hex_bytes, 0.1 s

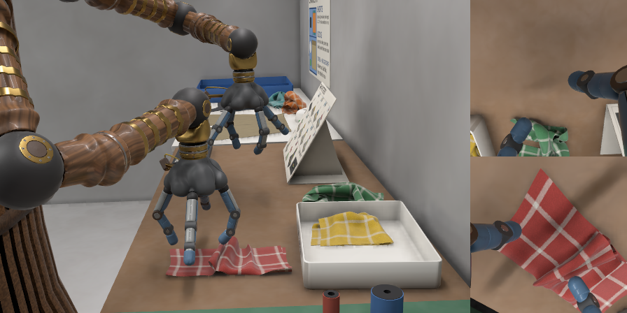R -97 460 1076, 0 100 0, 100 0 -6, 87, tips 0 -56 179, 146 0 157, 0 50 179, -146 0 158. L 18 358 1467, 1 100 -1, -61 1 79, 70, tips 0 45 179, 146 0 158, 0 -45 179, -146 0 157. Base. Camera 522, -1 26 97, 100 4 0

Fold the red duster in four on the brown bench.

8007D0803800800800AC78008338008008008008007D1800800800800800800800800800800A3F800800800800800800800800800800800800800800800
